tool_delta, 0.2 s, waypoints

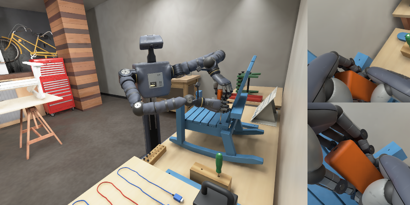R 413 309 876, 85 24 48, 49 0 -87, 0, tips 21 43 120, 23 59 119, 3 57 126, -13 82 121, -28 83 109. L 372 263 853, 1 100 -1, -43 1 90, 36, tips 3 -22 123, 23 -69 125, 6 -77 126, -13 -73 122, -27 -69 109. Base. Camera 664, -2 30 95, 100 7 0

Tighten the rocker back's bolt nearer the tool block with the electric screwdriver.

R499502494500500500500t500506497i500496499m500498499r500500500l500500500 L497500501500499499485t506472492i498514496m498513497r501504499l500500500 B500500500
